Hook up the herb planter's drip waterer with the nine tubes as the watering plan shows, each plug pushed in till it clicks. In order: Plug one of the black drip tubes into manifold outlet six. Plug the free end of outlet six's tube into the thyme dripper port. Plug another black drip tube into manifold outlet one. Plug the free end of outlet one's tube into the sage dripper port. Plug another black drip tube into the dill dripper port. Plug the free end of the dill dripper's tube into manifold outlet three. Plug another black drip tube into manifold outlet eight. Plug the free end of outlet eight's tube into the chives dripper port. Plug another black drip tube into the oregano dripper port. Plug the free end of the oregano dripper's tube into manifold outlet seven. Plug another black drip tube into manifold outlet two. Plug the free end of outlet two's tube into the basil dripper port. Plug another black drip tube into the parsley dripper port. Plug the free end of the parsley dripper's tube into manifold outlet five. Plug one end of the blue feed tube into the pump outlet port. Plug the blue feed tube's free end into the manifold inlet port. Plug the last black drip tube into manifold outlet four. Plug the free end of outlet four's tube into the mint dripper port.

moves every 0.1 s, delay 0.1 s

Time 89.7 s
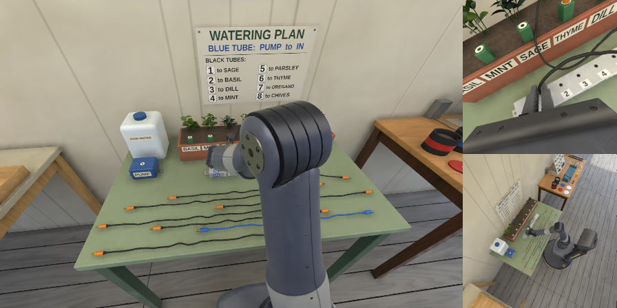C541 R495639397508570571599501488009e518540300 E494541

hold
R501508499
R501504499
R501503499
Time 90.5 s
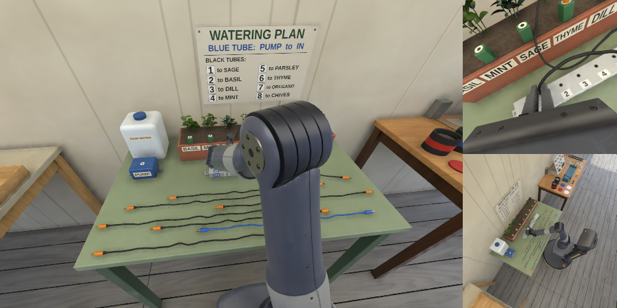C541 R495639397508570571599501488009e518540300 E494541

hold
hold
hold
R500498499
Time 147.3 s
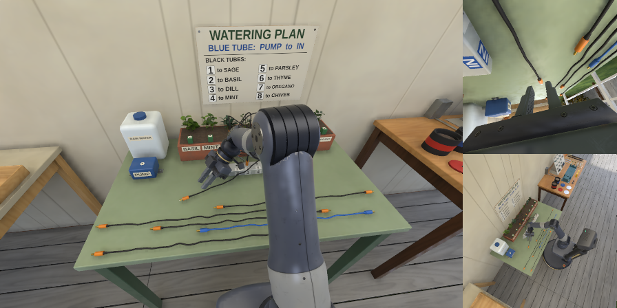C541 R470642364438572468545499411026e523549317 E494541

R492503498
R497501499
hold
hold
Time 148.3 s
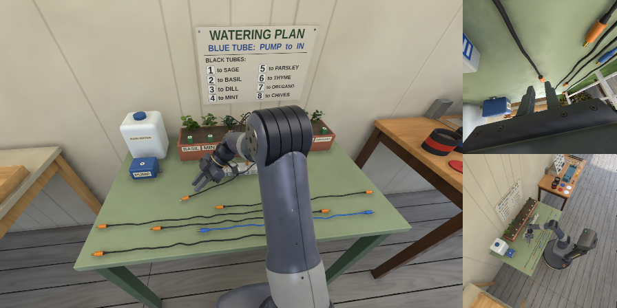C541 R464644361436571469544500410023e520550317 E494541

R485509490
R487509492
R492508495500500500500
R496508496
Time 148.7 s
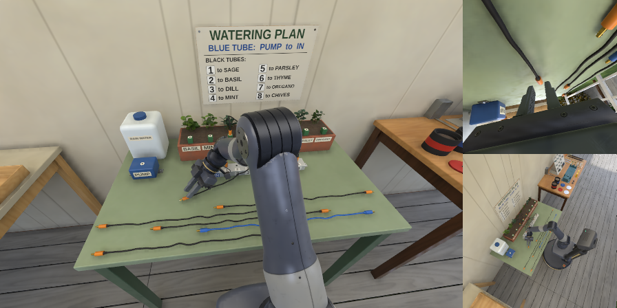C541 R457649358437571468546500411023e516551317 E494541

R499507498
R501505500
R501502500
hold
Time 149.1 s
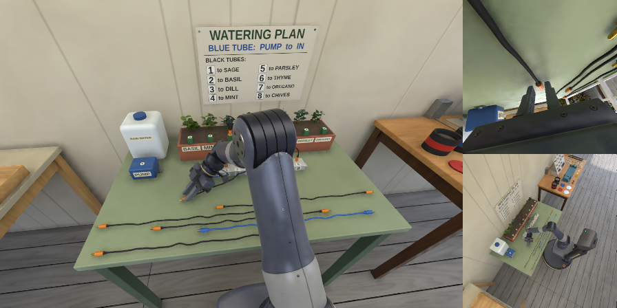C541 R456652357437571467546500411023e515552318 E494541

hold
R501499499500500500478
hold
hold
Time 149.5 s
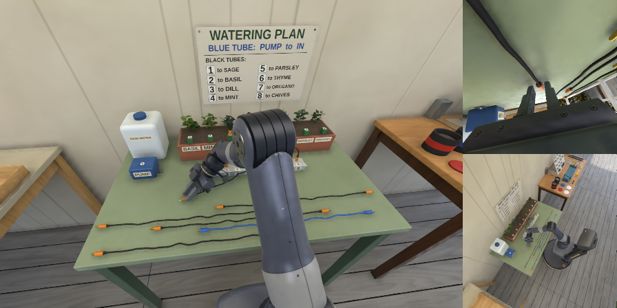C541 R456652357437571467546500411013e515552318 E494541

hold
hold
hold
R504492501
R508484503500500499500
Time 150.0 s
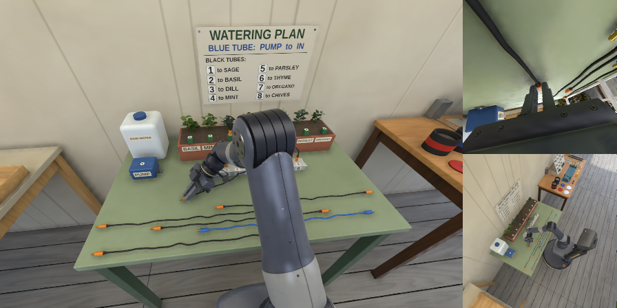C541 R457651357437571467546500411012e516552318 E494541

R513475505502499496500
R516467506504497493500
R521460509506495489500
R527458511508495487500
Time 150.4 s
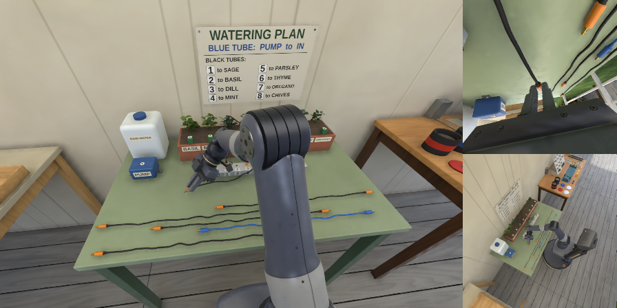C541 R464637361446578469549500413012e519546311 E494541

R534460514509495486500
R539466516508495486500
R542475518508495486500
R545482519509494486500
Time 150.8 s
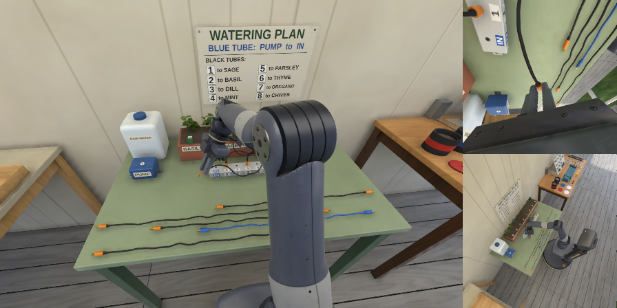C541 R480622368466591477556500417012e524541304 E494541

R547486519509494486500
R546488519509495487500
R547489520510495487500
R547489520511494487500
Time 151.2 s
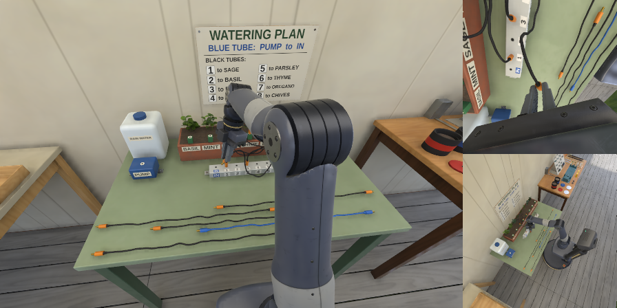C541 R500616377486598489562500422012e527540303 E494541

R548489520511494487500
R547489519511495487500
R546490518511495487500
R546490518511495488500
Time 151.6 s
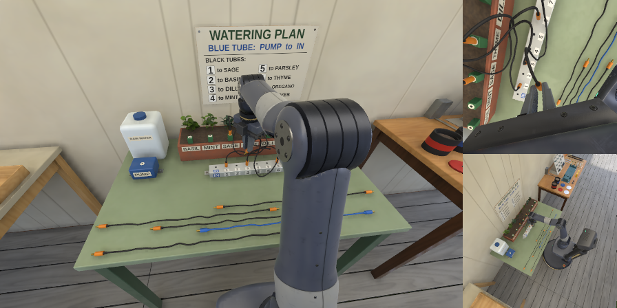C541 R521611385506600505568500427012e531538300 E494541

R547489519511494488500
R547490519512494488500
R547491519513495488500
R547491519512495488500
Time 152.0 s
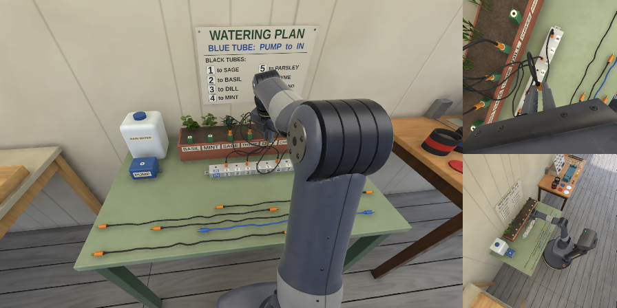C541 R542607394522595524574500432012e534537297 E494541

R544493522512495489500
R541498527513495489500
R534504534513494489500
R525509539513494490500
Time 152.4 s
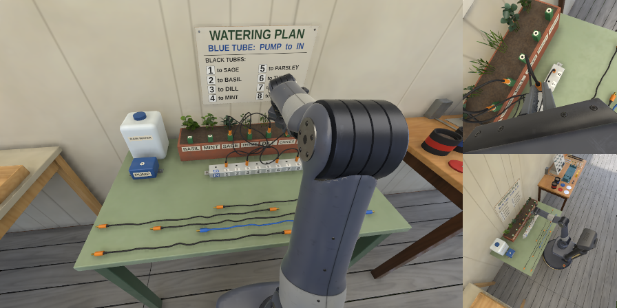C541 R559605406534584542579499438012e537538299 E494541

R517513540512495491500
R509514535511496492500
R507513530508497494500
R505512525505498497500
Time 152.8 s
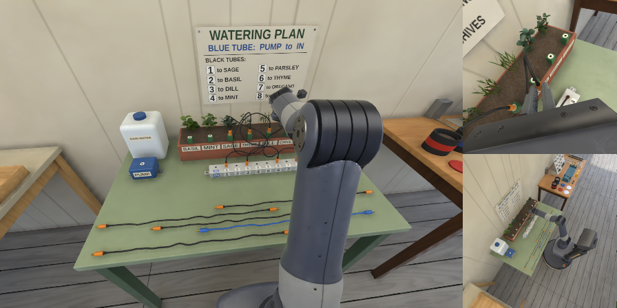C541 R565611422541572556582498443012e538542308 E494541

R504509519
R503506513
R502503508
R502501504
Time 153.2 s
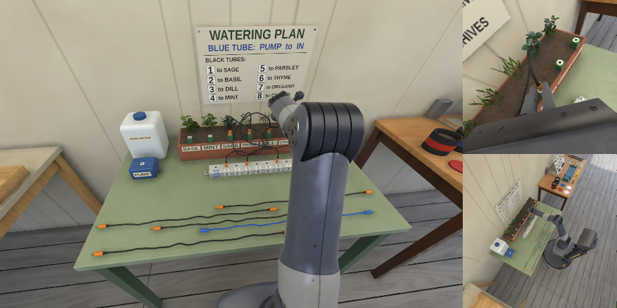C541 R566614429541571558582499443012e539546314 E494541

R501500501
hold
hold
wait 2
R499502499501500500500
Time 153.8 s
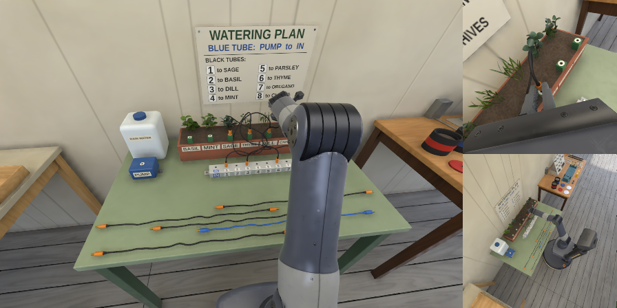C541 R566614429541571558582499443012e539546315 E494541

R498505500
R499506500501500499500
R500506499
R500506499501500500500
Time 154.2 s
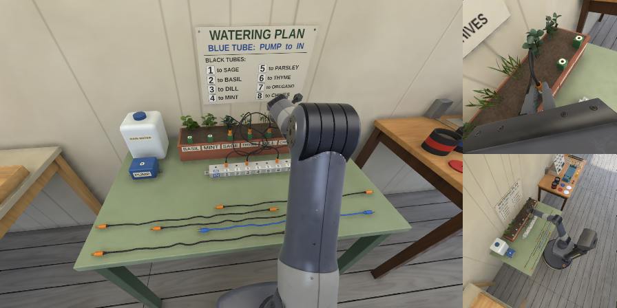C541 R566617429541569559582499443012e538547315 E494541

R500505499
hold
hold
hold
R500506499
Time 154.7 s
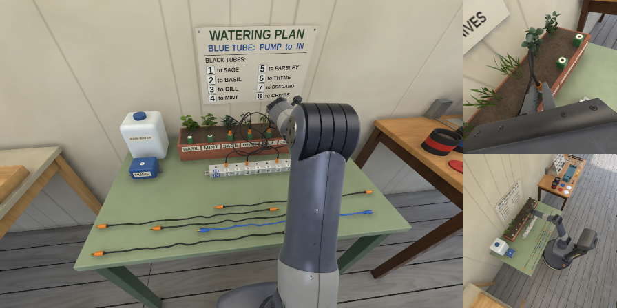C541 R566618429542569560582499443012e538547315 E494541

R500509499
R500510499
R500512499
R500513499
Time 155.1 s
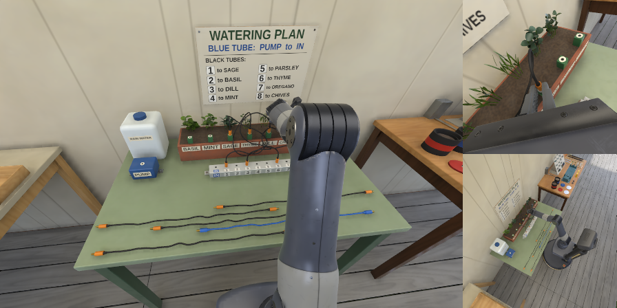C541 R566619430542568561582500443012e538547316 E494541

hold
R501506499
R501503500
R501502500
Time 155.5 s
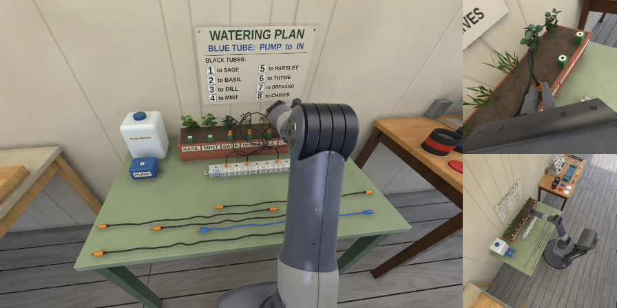C541 R566620429542568560582500443012e538547316 E494541

hold
hold
R500501499
R500500499499500500513
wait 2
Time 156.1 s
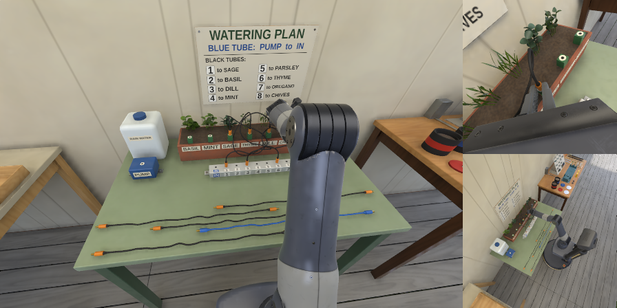C541 R566620429542569559582499443012e538547316 E494541

hold
hold
hold
R500498498
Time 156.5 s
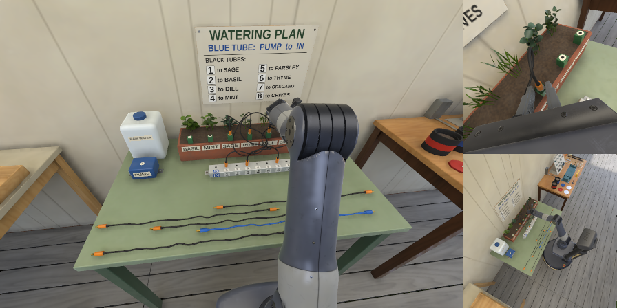C541 R566620429542569559582499443025e538547316 E494541

R497493494
R493487489
R489480483
R486475478500499501500
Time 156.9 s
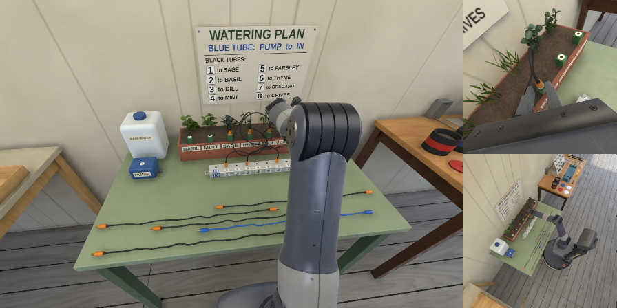C541 R563616426542569559582499443025e537544311 E494541

R486474475498495502500
R487476473494491503500
R489479473492488504500
R493484475491486505500
